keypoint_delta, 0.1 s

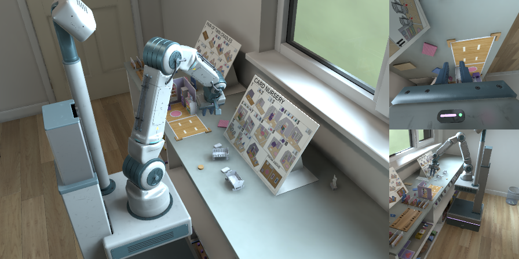R 10 872 1380, -15 88 45, -95 0 -31, 24. Base. Camera 1710, -3 57 82, 100 5 0

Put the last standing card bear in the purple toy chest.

R530502449500496506499496507 B500500500
